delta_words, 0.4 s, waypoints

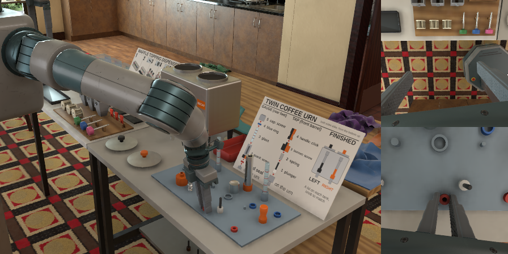R 53 768 1098, 14 99 8, 49 0 -87, 20. L -649 358 1810, 0 100 0, 71 0 -71, 128. Base. Camera 790, 0 41 91, 100 -1 0

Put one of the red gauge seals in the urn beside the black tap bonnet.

R left 2 up 43 away 6 tipaway 0 close 20 L right 0 B500500500
